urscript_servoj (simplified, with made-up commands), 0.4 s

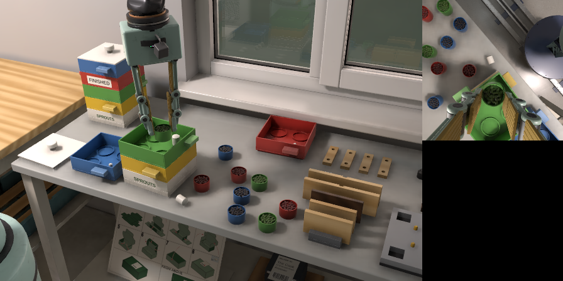R joints 17 16 135 -3 29 -57, 498 -156 191, 0 -3 -100, -67 75 -2, 41. Torso joints 37. Base. Camera -321 -714 739, 76 39 -52, 44 -90 -3
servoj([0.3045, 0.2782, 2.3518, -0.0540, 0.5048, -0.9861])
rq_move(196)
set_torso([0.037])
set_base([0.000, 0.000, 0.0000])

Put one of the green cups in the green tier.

servoj([0.2970, 0.2930, 2.3648, 0.0097, 0.4711, -1.0286])
rq_move(201)
set_base([0.000, 0.000, -0.0001])
